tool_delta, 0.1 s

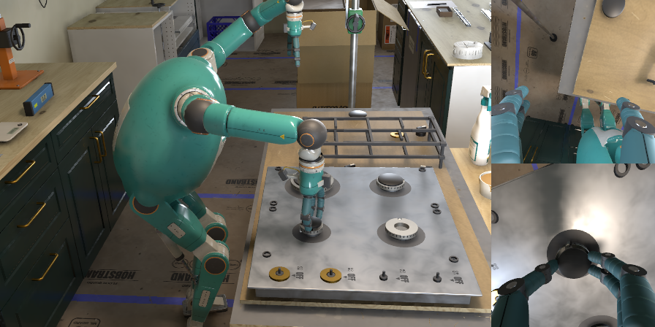R 125 774 1194, 0 100 0, 36 0 93, 42, tips 0 -30 145, 12 29 146, -12 29 146. L 159 637 2142, 0 100 1, 7 1 -100, 126, tips 0 75 145, 12 -74 147, -12 -74 147. Base. Camera 868, -2 45 89, 100 5 0

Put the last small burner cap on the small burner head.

R500500500500500500485t500504499i500496499m500496499 L500500500 B500500500
